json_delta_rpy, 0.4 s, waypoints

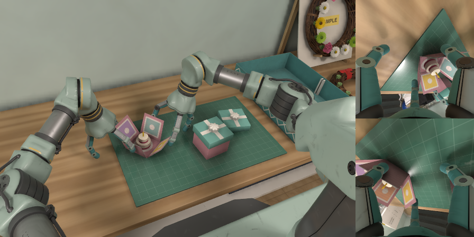R 600 -101 854, -4 33 -94, -80 -57 -17, 118, tips 0 -68 148, 58 33 148, -57 34 148. L 608 85 853, 4 -33 -94, 93 -34 16, 118, tips 0 68 148, 58 -33 148, -58 -33 148. Base. Camera -19 199 1540, 65 -34 -68, -41 -91 7

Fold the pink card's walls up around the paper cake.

{"right": {"position": {"x": -0.5, "y": 12.6, "z": -0.6}, "rotation": {"roll": 1.8, "pitch": 0.3, "yaw": 5.1}, "grip": 0.79, "thumb": {"thumb_x": 0.0, "thumb_y": 2.7, "thumb_z": 0.0}, "index": {"index_x": -3.1, "index_y": -1.6, "index_z": 0.0}, "middle": {"middle_x": 2.3, "middle_y": -2.2, "middle_z": 0.0}}, "left": {"position": {"x": 0.4, "y": -11.5, "z": -1.3}, "rotation": {"roll": -1.8, "pitch": -0.3, "yaw": 5.1}, "grip": 0.79, "thumb": {"thumb_x": 0.0, "thumb_y": -2.9, "thumb_z": 0.0}, "index": {"index_x": -2.8, "index_y": 1.5, "index_z": 0.0}, "middle": {"middle_x": 3.0, "middle_y": 1.2, "middle_z": 0.0}}, "base": {"forward": 0.1, "left": 0.0, "turn_left": 0.0}}
